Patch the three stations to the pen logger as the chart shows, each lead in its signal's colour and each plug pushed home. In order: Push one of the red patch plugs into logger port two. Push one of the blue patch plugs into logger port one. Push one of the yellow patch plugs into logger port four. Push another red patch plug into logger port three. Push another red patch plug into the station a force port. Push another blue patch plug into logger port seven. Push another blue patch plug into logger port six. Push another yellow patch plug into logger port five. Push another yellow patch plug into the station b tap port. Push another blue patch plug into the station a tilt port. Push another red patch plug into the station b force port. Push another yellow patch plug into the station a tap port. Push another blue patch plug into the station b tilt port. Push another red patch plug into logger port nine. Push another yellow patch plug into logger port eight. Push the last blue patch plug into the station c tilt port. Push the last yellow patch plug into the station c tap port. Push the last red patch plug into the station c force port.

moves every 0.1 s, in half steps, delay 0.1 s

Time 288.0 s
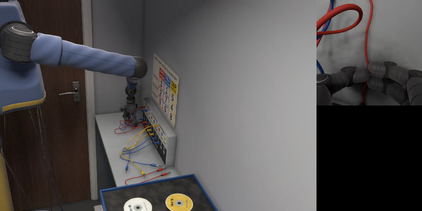C527 R466783736500600500445500584000t500489659i515507660m485507661e478644642

Rt500504497i500497498m500497498
Rt500507496i500495497m500494497
R495494498t500508496i500494497m500493497
R487476498t500508496i500494497e504486500
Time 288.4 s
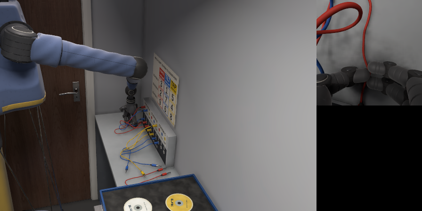C527 R466783735500600500445500584000t500490659i515506660m485505660e478644641

R477460499500498500500e508476498
R467452498500492500500e510472497
R451456495500484500500
R434472493500472500500
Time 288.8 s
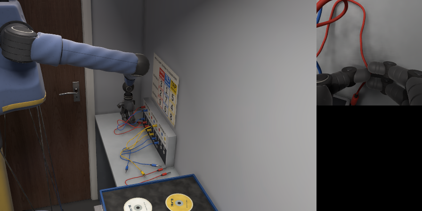C527 R459775735500600501440500580000t500490659i515506660m485505660e480638640

R423488492498464501500
R419496490498458501500
R423502490498460501500e488496525
R433514491498464501500e488500523
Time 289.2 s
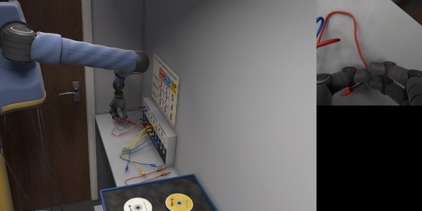C527 R443774732500600500419500559000t500491659i515506660m485505660e479636644

R450524496500474500500e487510518
R473530497500488500500
R492528498498496501500t500506496i500495497m500495497
Rt500500497i500501498m500502498
